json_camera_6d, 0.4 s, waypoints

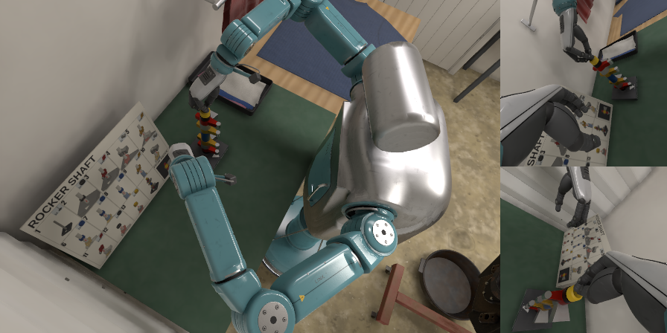R -128 -169 877, -10 40 91, -85 45 -29, 0, tips 13 47 122, 21 46 124, 5 52 124. L -174 15 778, -24 46 86, 33 87 -37, 49, tips 15 -14 125, 21 -79 126, 5 -79 125. Base. Camera 1012, 11 -43 -90
{"right": {"position": [-0.128, -0.169, 0.877], "rotation": [0.523, 0.801, -0.292, -0.846, 0.445, -0.292], "gripper": 0.000, "thumb": [0.013, 0.047, 0.122], "index": [0.021, 0.046, 0.124], "middle": [0.005, 0.052, 0.124]}, "left": {"position": [-0.174, 0.015, 0.778], "rotation": [0.911, -0.196, 0.362, 0.333, 0.868, -0.369], "gripper": 0.049, "thumb": [0.015, -0.014, 0.125], "index": [0.021, -0.079, 0.126], "middle": [0.005, -0.079, 0.125]}, "base": [0.000, 0.000, 0.000]}

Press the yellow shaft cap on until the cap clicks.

{"right": {"position": [-0.127, -0.172, 0.873], "rotation": [0.523, 0.801, -0.291, -0.847, 0.447, -0.290], "gripper": 0.000, "thumb": [0.019, 0.071, 0.108], "index": [0.019, 0.030, 0.115], "middle": [0.005, 0.042, 0.119]}, "left": {"position": [-0.174, 0.015, 0.779], "rotation": [0.911, -0.196, 0.363, 0.333, 0.868, -0.369], "gripper": 0.050, "thumb": [0.015, -0.015, 0.125], "index": [0.021, -0.079, 0.126], "middle": [0.005, -0.079, 0.125]}, "base": [0.000, 0.000, 0.000]}
